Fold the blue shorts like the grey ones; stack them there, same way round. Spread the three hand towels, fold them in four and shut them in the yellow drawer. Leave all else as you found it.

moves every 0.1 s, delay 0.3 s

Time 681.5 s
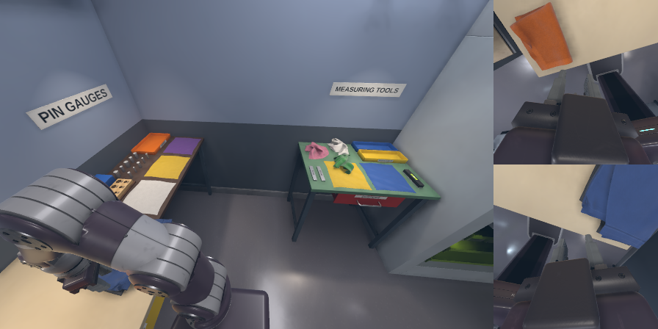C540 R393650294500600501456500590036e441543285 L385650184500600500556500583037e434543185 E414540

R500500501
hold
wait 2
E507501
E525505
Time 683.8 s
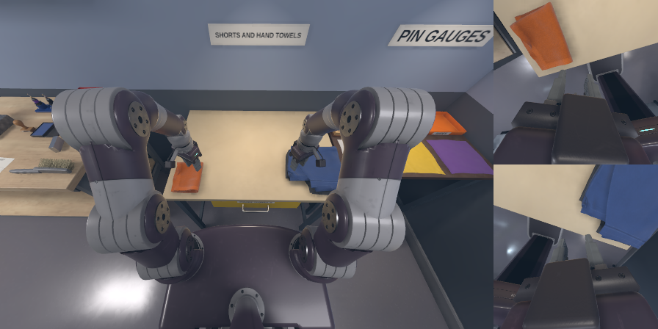C556 R557645349500600500587500550036e553539300 L447645349500600500587500451037e452538300 E500556

hold
B500499499
B498495494
B496489487
B494483480
B492478474
B490472467
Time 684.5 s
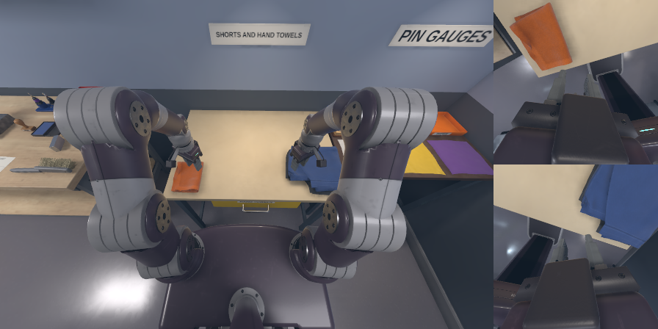C556 R558645349501600500587499550036e554539300 L448645349501600500587500450037e453538300 E500556

B488467461
B485463455
B483458449
B481453444
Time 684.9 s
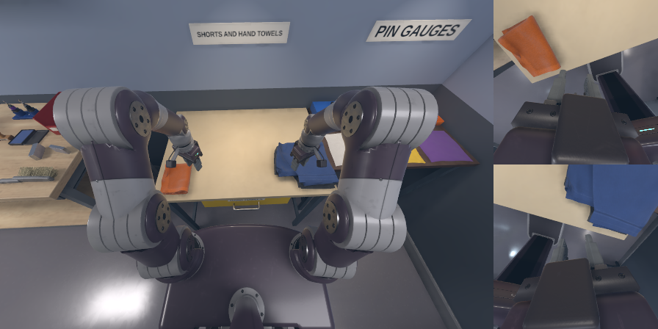C556 R558645349501600500587499550036e554539300 L448645349500600500587500450037e453538300 E500556

B480449439
B477445433
B476442429
B475439426
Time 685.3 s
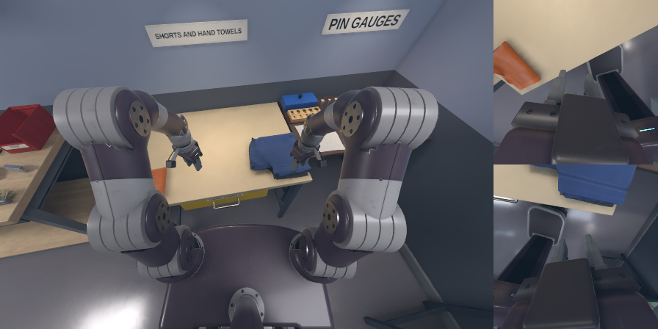C556 R558645349501600500587499550036e553539300 L448645349500600500587500450037e452538300 E500556

B473436422
B472434420
B471432417
B470431415
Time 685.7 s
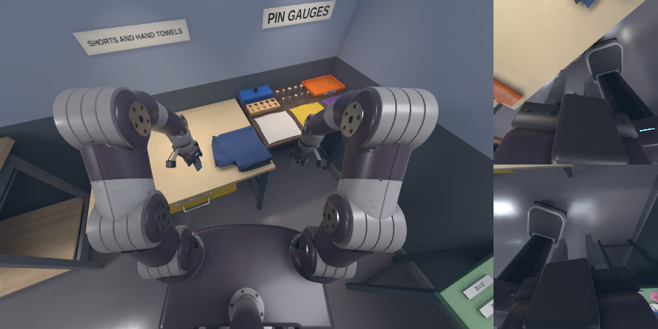C556 R558645349501600500587500550036e553539299 L448645349500600500587500450037e452538299 E500556

B470430415
B470430414
B470430414
B470430414
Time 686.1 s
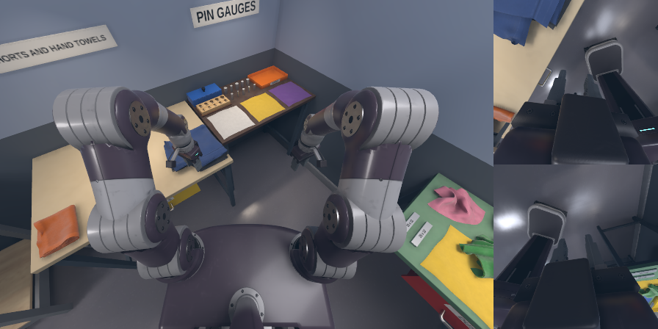C556 R558645349500600500587500550036e553539299 L447645349500600500587500450037e452538299 E500556

B471431417
R499499498500500500500 B471432418
B472434420
B473437423
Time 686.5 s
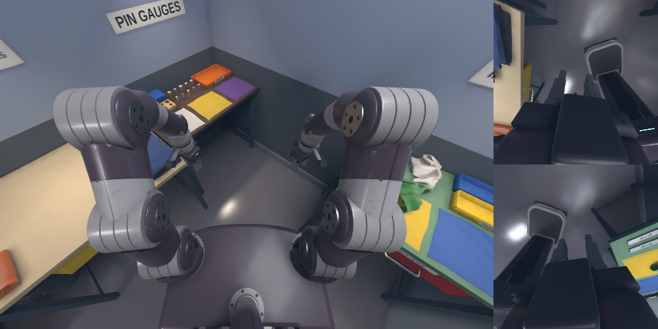C556 R558645349500600500587500550036e552539299 L447645349500600500587500450037e451538300 E500556

B474439425
B475442429
B478446434
B479449438
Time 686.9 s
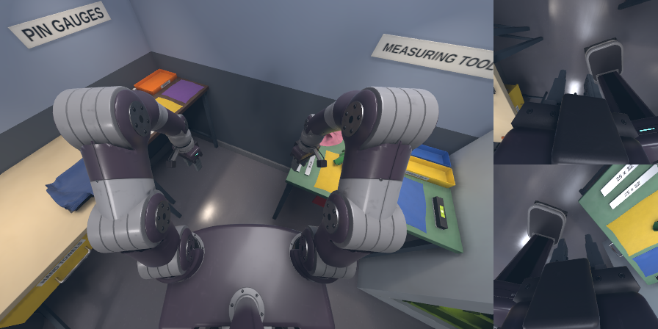C556 R558645349500600500587500550036e552539300 L447645349500600500587500450037e451538300 E500556

B482453444
B484458450
B485462455
B487468460
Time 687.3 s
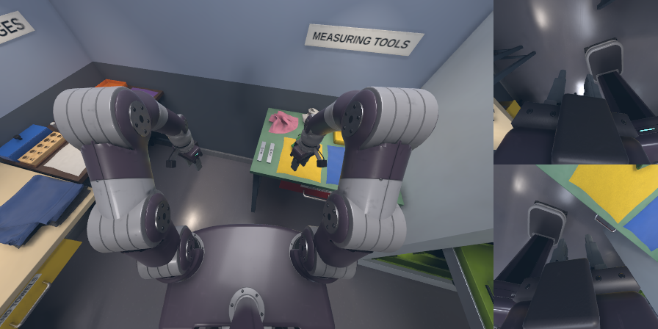C556 R557645349500600500587500550036e552539300 L447645349500600500587500450037e451538300 E500556

B490473467
B492478474
B494483481
B496489487
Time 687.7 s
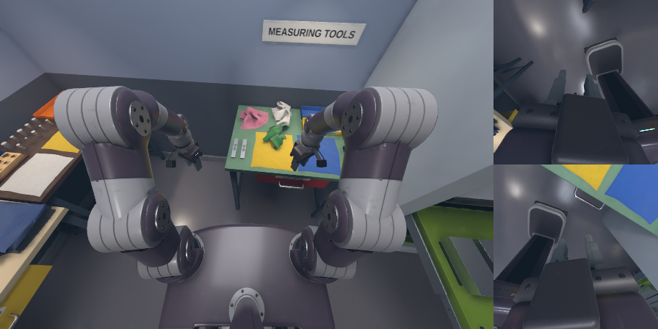C556 R557645349500600500587500550036e552539300 L447645349500600500587500450037e451538300 E500556

hold
B504498499
B514497500
B525495500
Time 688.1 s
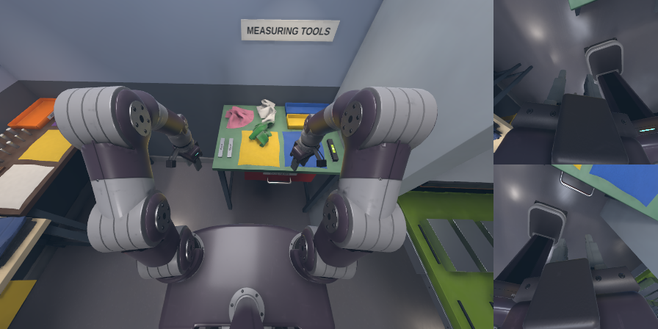C556 R557645349500600500587500550036e552539300 L447645350500600500587500450037e451539301 E500556

R502501503 B536492500
B546490500
B554488500
B560487500
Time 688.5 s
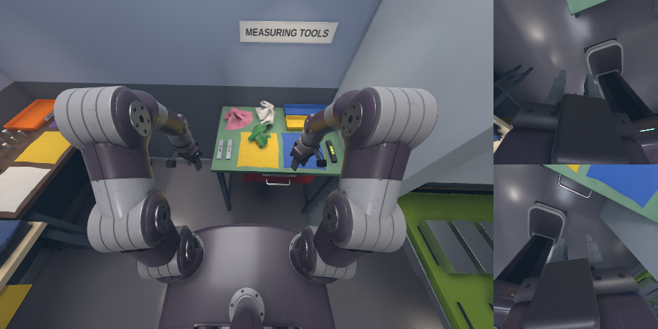C556 R558645350500600500587499550036e554539302 L448645350500600501587500450037e453538302 E500556

B563486501
B565485501
B566485500
B563486500
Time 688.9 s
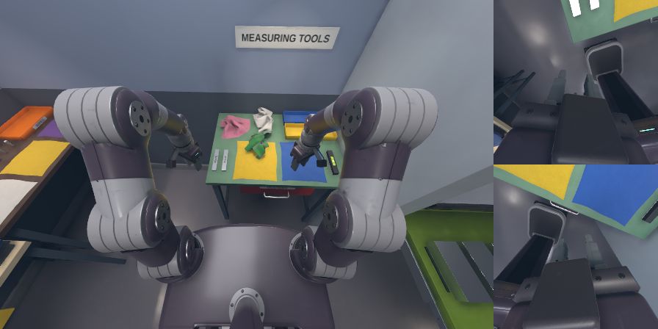C556 R558645349500600500587500550036e553539301 L447645350500600500587500450037e452538301 E500556

B559487500
B554488500
B546490500
B535492500
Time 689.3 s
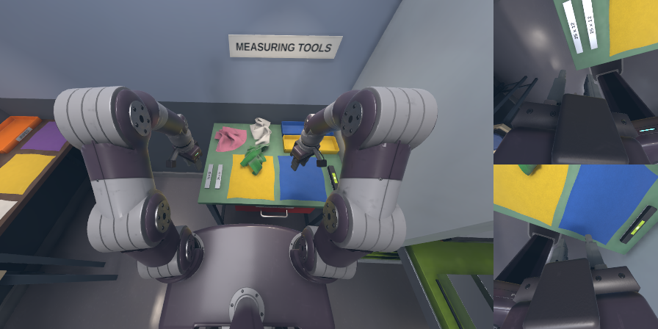C556 R558646349500600500587500550036e553539300 L447645349500600500587500450037e452538300 E500556

B525494500
B514497500
hold
hold
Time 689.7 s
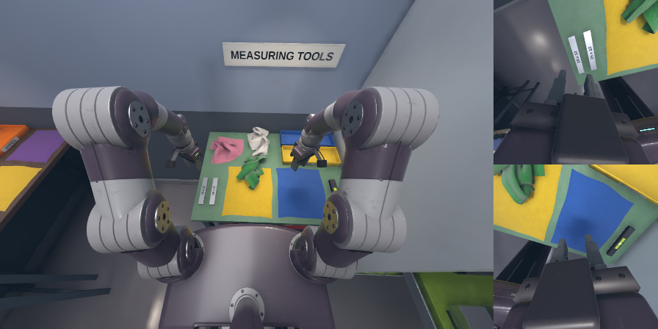C556 R558646348500600500587500550036e553538298 L447645348500600500587500450037e452538298 E500556

hold
hold
hold
hold
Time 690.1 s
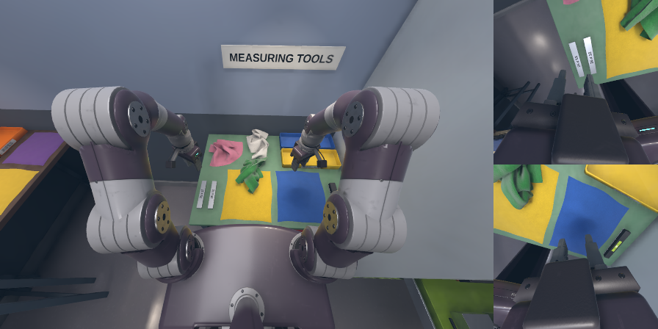C556 R558645349500600500587500550036e553538299 L447645349500600500587500450037e452538300 E500556

hold
hold
R499499502500496500500 L503500499500501500500
R498500507500492500500 L506501501500502500500
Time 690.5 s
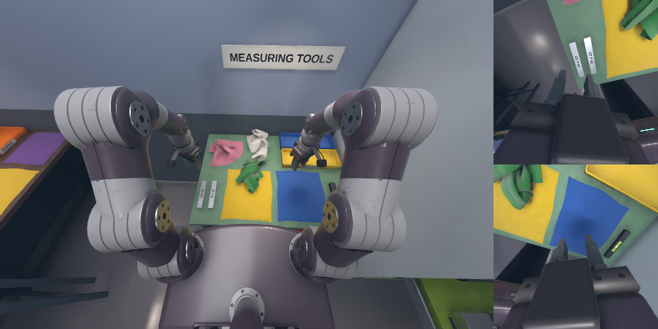C556 R558645349500600500587500550036e553539300 L447645349500600500587500450037e452539300 E500556

R497502512500488500500 L510503502500503500500
R496502514500485500500 L513504502500503500500
R495502514501484500500 L514504502500503500500
R495502514501483500500 L513505502500503500500
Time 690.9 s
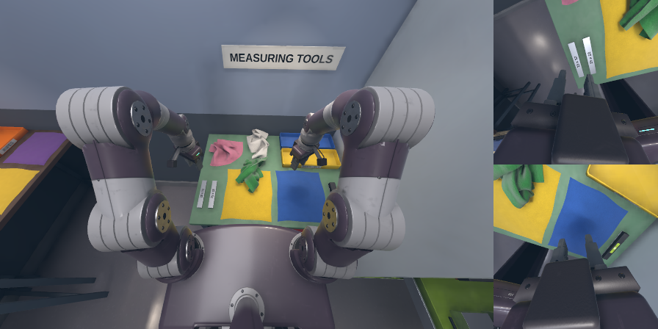C556 R557645351500600500584500555036e553539302 L449646350500600500586500449037e452539301 E500556

R494504514500483500500 L513505502500504500500
R494504515500484500500 L514505502501504500500
R494504514501484500500 L514506502501503499500
R493504514501484500500 L514507501500503499500
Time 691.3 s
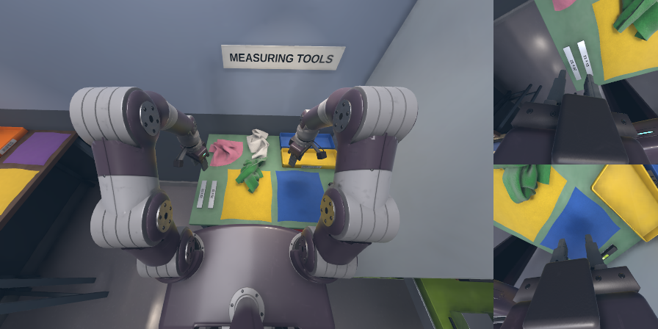C556 R555647357500600500569500572036e552542306 L454648351500600500584500445037e455540303 E500556

R493505513500484500500 L514506502500504500500
R493505514500483501500 L514506502500504500500
R492505514501483501500 L514507502500503500500
R492506513501484500500 L515507502500503500500
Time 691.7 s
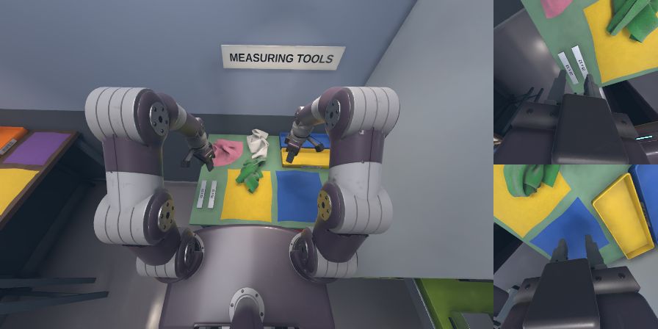C556 R553649363500600500550500586036e551545311 L460651352500600500581500441037e457541305 E500556

R492506513501484500500 L515507502500504500500
R492506513501483500500 L514508501500504499500
R491506513501484500500 L514508501501503499500
R491507513502484499500 L515508501501502500500
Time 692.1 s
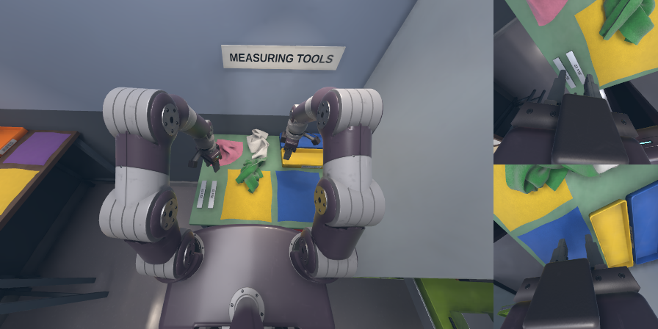C556 R550652369500600500528500596036e549549316 L466654353500600500578500437037e460544308 E500556

R491508513502484499500 L515509501500502500500
R490508513502484500500 L514510501500503499500
R489509513502483500500 L514510502500503499500
R489509513502483499500 L515511502500503500500
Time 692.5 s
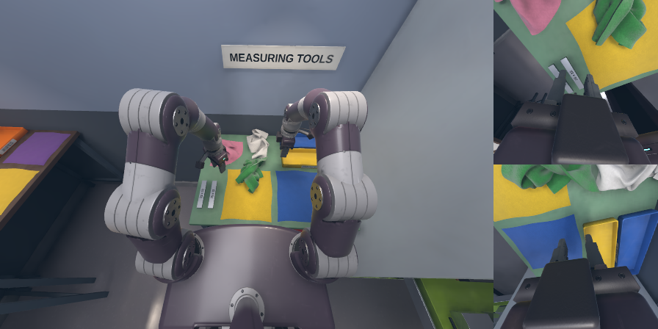C556 R546655375500600501504499600036e548553321 L472657354500600500575500434037e464546310 E500556

R489510513502484499500 L515511501500503500500
R489510513502484500500 L515511501501503500500
R488511512502484500500 L515512501501502500500
R488512512501484500500 L516512501500503499500
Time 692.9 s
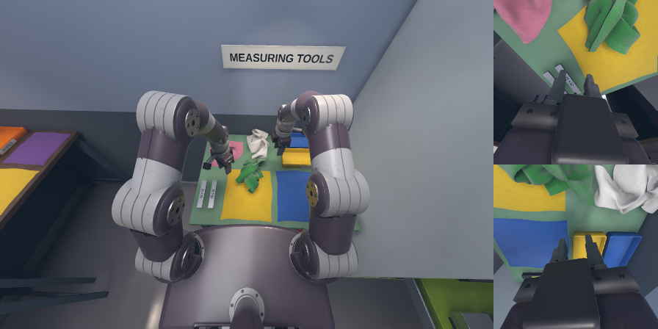C556 R542659381501600503479497598036e545558325 L478662355500600500572500431037e468549314 E500556

R487513512501484499500 L515513501500503499500
R487512512502484499500 L515512501500503500500
R489510509502486500500 L512510500500502500500
R492507507502490500500 L509508500
